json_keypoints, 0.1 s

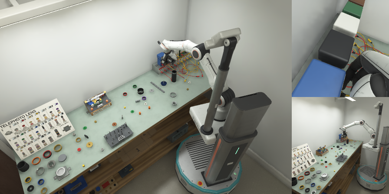R 774 200 934, 14 33 -93, 30 -91 -28, 0, tips 23 51 154, 26 82 157, 9 64 89, -14 61 80, -31 59 73. Base. Camera -741 688 2110, 69 -11 -72, -23 -97 -7
{"arm": {"points": [757.3, 159.7, 1045.6, 771.1, 208.9, 936.5, 777.2, 190.2, 930.8], "thumb": [22.8, 51.4, 154.4], "index": [25.6, 82.0, 157.3], "middle": [9.3, 64.3, 89.5], "ring": [-14.1, 60.8, 79.5], "little": [-31.2, 59.2, 72.5]}, "base": [0.0, 0.0, 0.000]}

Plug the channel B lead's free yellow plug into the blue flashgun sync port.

{"arm": {"points": [738.5, 145.3, 1066.5, 755.0, 194.2, 957.6, 759.8, 174.9, 951.7], "thumb": [22.8, 51.1, 154.4], "index": [25.7, 81.5, 156.9], "middle": [9.3, 64.0, 89.2], "ring": [-14.5, 60.8, 79.2], "little": [-30.3, 58.7, 72.6]}, "base": [-0.1, 0.0, 0.000]}
